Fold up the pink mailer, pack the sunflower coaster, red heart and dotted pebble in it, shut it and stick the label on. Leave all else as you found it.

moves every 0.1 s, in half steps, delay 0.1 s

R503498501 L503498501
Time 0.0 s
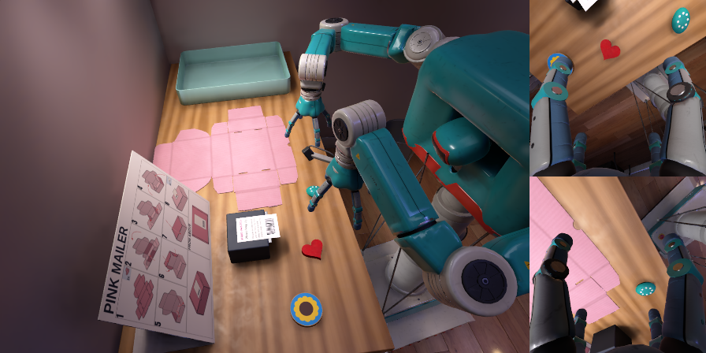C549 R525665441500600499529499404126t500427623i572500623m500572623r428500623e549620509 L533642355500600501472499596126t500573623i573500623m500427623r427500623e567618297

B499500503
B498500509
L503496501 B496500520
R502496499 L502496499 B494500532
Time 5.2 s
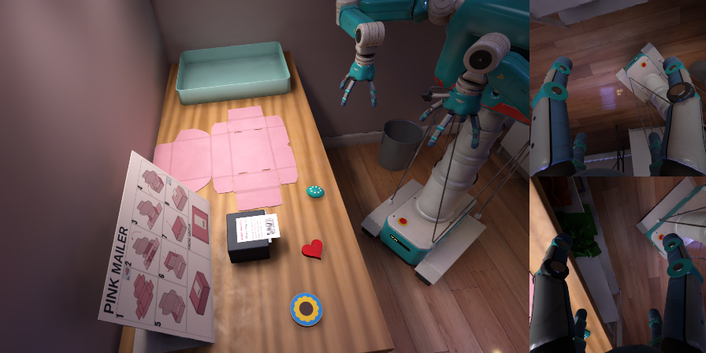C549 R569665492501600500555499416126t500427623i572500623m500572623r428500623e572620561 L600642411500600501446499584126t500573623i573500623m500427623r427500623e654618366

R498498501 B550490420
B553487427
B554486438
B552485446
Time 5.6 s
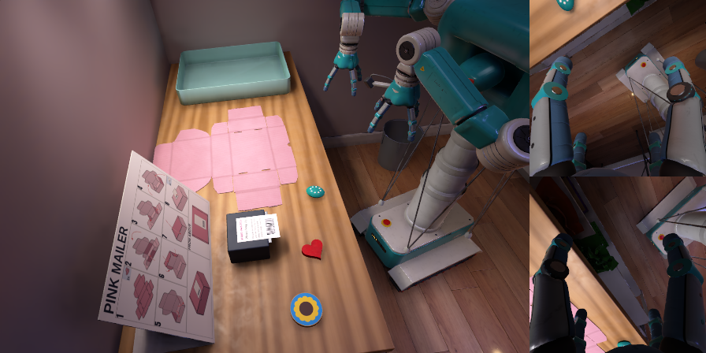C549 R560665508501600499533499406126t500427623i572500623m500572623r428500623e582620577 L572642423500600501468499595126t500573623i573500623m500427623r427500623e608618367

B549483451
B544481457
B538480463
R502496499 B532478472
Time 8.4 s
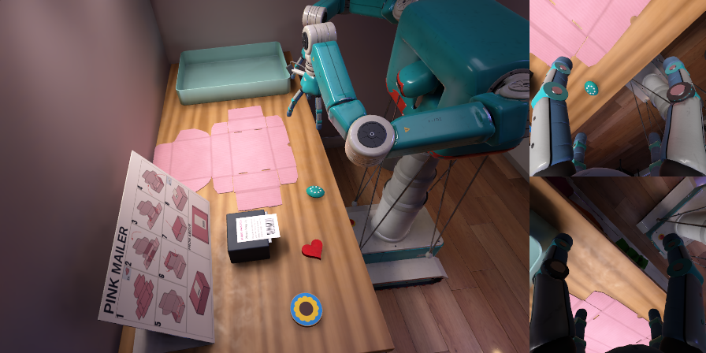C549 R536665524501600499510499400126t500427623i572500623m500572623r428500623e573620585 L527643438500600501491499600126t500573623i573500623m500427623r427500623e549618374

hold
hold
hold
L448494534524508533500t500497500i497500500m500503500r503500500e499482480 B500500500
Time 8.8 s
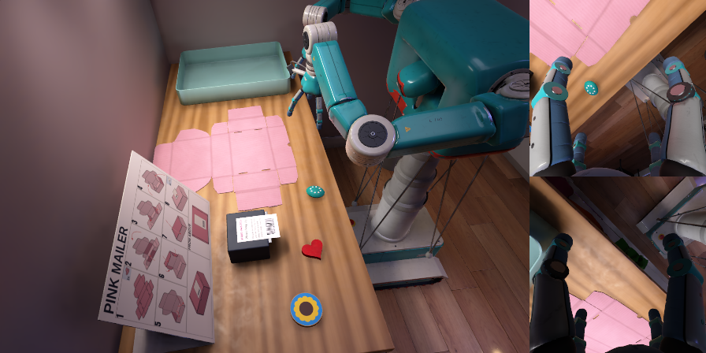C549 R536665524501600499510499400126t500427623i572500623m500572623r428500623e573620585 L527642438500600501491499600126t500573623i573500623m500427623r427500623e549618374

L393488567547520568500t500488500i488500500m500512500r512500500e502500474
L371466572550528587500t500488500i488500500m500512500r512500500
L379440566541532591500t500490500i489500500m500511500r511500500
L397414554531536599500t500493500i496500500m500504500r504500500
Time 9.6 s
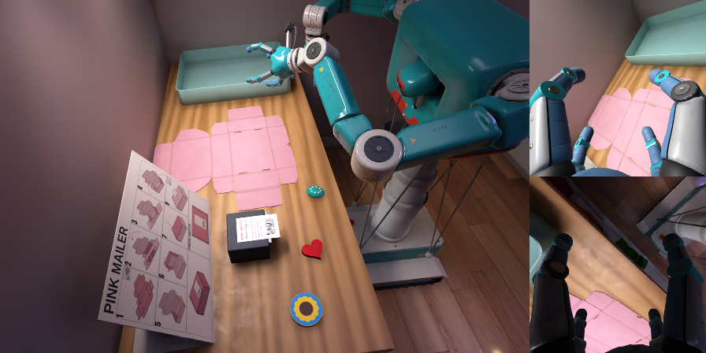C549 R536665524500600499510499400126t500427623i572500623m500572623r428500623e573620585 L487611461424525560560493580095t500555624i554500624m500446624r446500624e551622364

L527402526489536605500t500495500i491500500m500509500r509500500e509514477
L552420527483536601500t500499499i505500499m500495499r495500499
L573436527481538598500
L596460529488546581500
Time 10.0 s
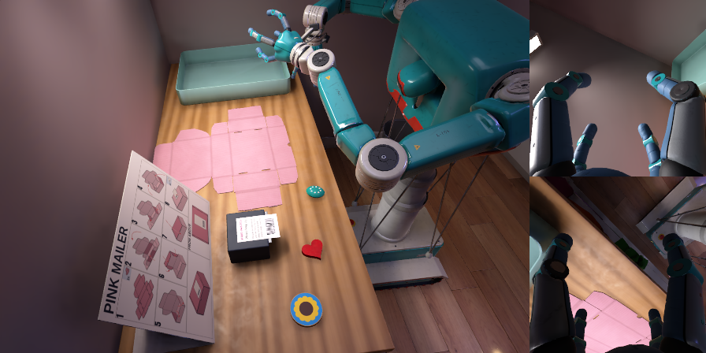C549 R536665524501600499510499400126t500427623i572500623m500572623r428500623e573620585 L497593468443479579562551559092t500554623i552500623m500448623r448500623e553625360

L616480527493556565500t500501500i503500500m500497500r497500500
L629496518496562556500
L634508502497564556500
L634518484500562556500e512530489
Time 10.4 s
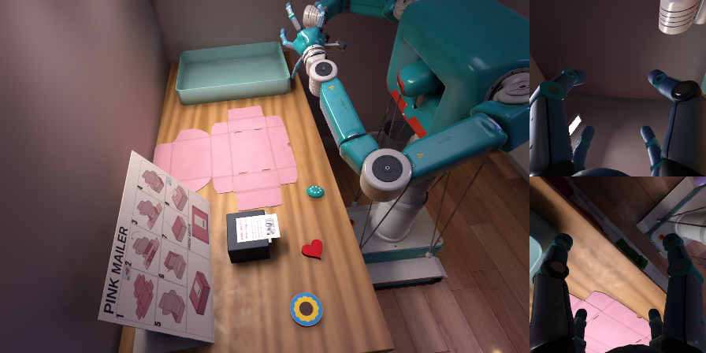C549 R536665524501600499510499400126t500427623i572500623m500572623r428500623e573620585 L525591472494468594551580531096t500555623i555500623m500445623r445500623e555628356

L629530471502560560500
L606560469493544578500
L576590474487524597500
L556612473484520603500e504492482
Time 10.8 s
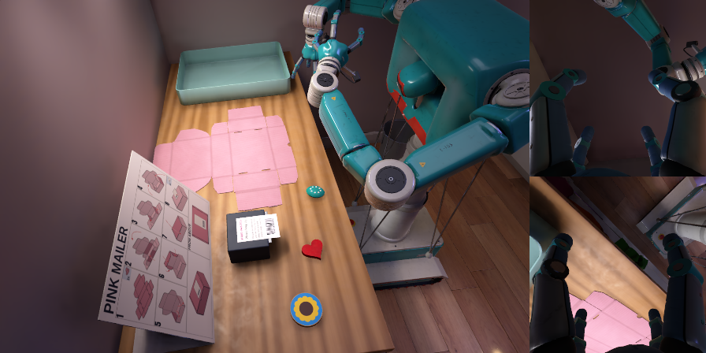C549 R536665524500600499510499400126t500427623i572500623m500572623r428500623e573620585 L548605466538484591505599515096t500555623i555500623m500445623r445500623e557631353

L542626469482526604500e503490485
L526638455477532602500e500476482
L511642440470538599500e498464479
L495642421463542594500
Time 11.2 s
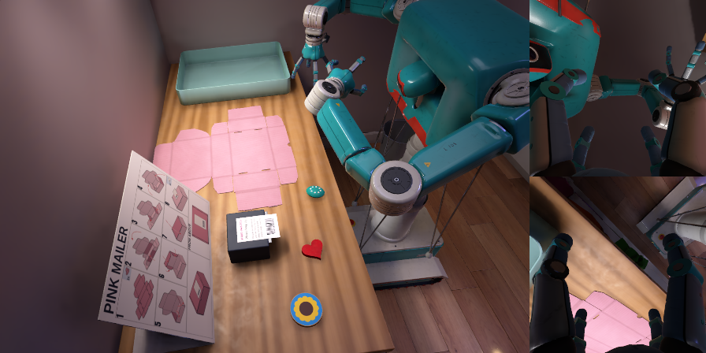C549 R536665524500600499510499400126t500427623i572500623m500572623r428500623e573620585 L555636456551535579437577507096t500555623i555500623m500445623r445500623e557627348

L478640406456546588500
L460628388447550580500
L447612377443548573500
L436584382448536561500
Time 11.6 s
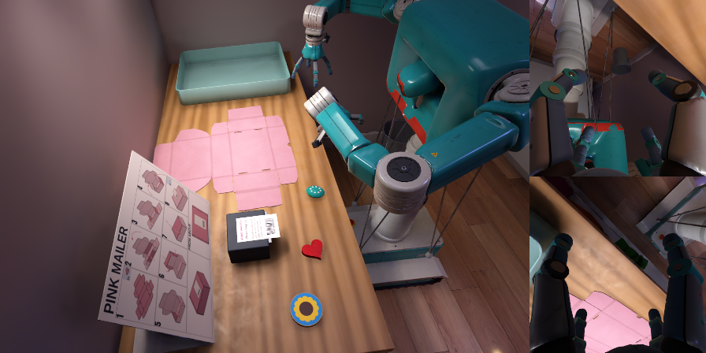C549 R536665524500600499510499400126t500427623i572500623m500572623r428500623e573620585 L546666432535585539406531517096t500555623i555500623m500445623r445500623e557617344

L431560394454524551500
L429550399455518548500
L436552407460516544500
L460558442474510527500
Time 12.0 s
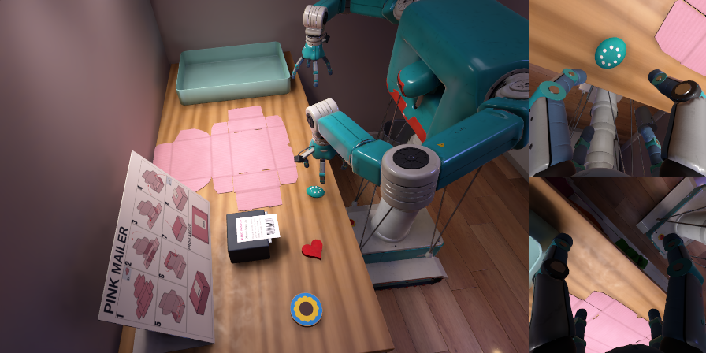C549 R536665524500600499510499400126t500427623i572500623m500572623r428500623e573620585 L530680409504600504404503526096t500555623i555500623m500445623r445500623e558611342

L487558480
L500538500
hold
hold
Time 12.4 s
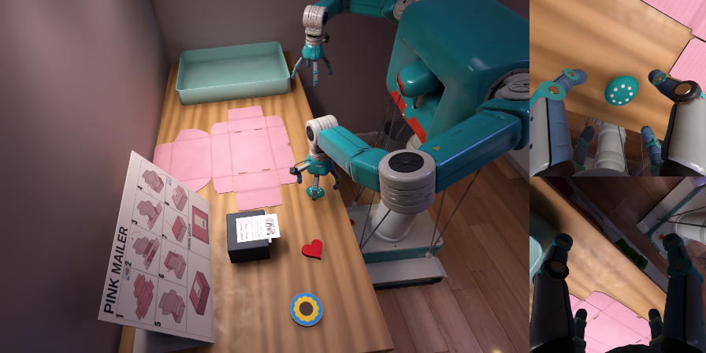C549 R536665524500600499510499400126t500427623i572500623m500572623r428500623e573620585 L528688406500600500404500527096t500555623i555500623m500445623r445500623e558615342

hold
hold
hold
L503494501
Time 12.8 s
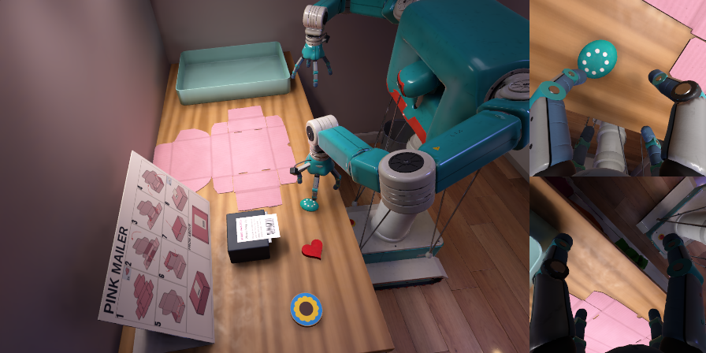C549 R536665524500600499510499400126t500427623i572500623m500572623r428500623e573620585 L528688406500600500404500527096t500555623i555500623m500445623r445500623e558615342

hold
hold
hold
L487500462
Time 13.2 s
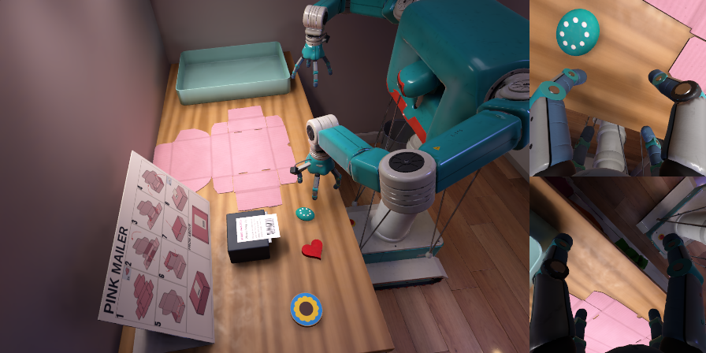C549 R536665524500600499510499400126t500427623i572500623m500572623r428500623e573620585 L528688406500600500404500527096t500555623i555500623m500445623r445500623e558614342

L472504424
L466506409
L468504417
L480500449
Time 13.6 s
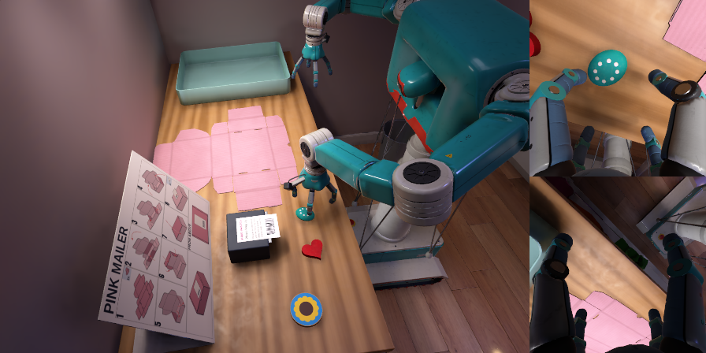C549 R536665524500600499510499400126t500427623i572500623m500572623r428500623e573620585 L522689389500600500404500527096t500555623i555500623m500445623r445500623e563613333

L495498482
hold
hold
L490498498500516500500
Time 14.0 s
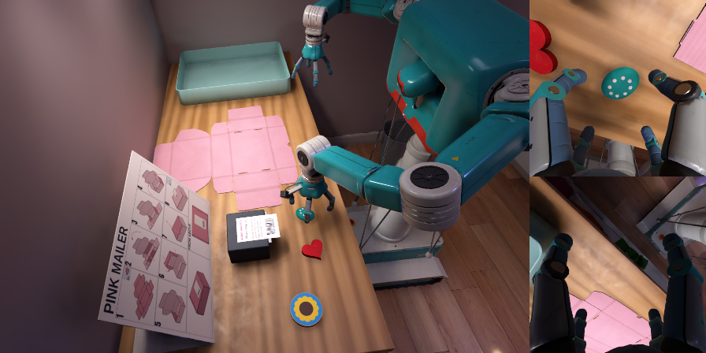C549 R536665524500600499510499400126t500427623i572500623m500572623r428500623e573620585 L521689387500600500404500527096t500555623i555500623m500445623r445500623e564613332

L480498497500530500500
L485498497500522500500
hold
hold
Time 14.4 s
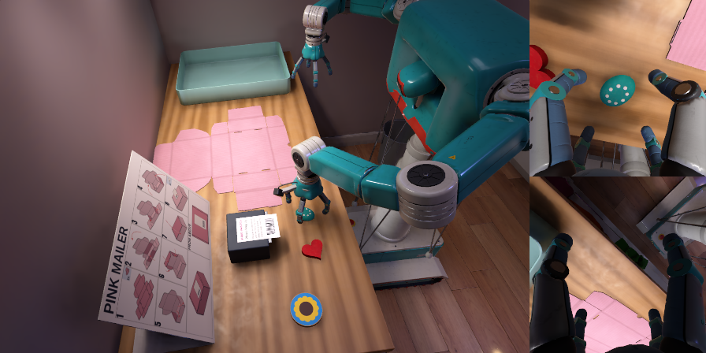C549 R536665524500600499510499400126t500427623i572500623m500572623r428500623e573620585 L518690386500600500409500541096t500555623i555500623m500445623r445500623e563614334

hold
L501526502
L503550501
L502548499
L500530500
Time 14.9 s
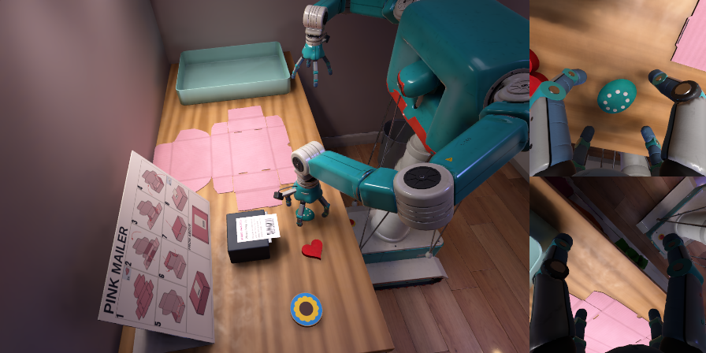C549 R536665524500600499510499400126t500427623i572500623m500572623r428500623e573620585 L518697386501600500409501541096t500555623i555500623m500445623r445500623e563618335

L503522501
L504522500
L504524498
hold
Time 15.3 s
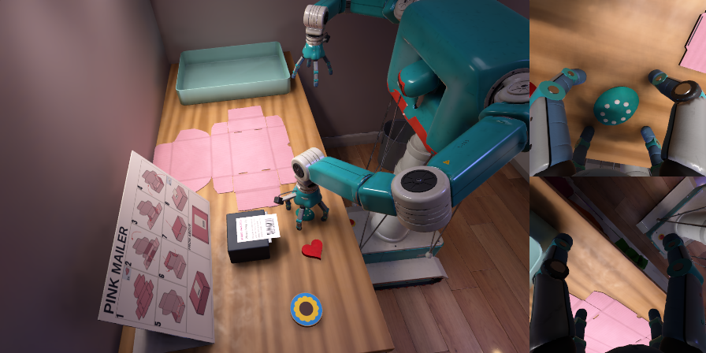C549 R536665524500600499510499400126t500427623i572500623m500572623r428500623e573620585 L518699386500600500409499541096t500555623i556500623m500445623r445500622e563619335

Li499500501
hold
L504520498t500494500i494500501m500505501r506500501
L504510500t500488500i487500500m500513500r514500501
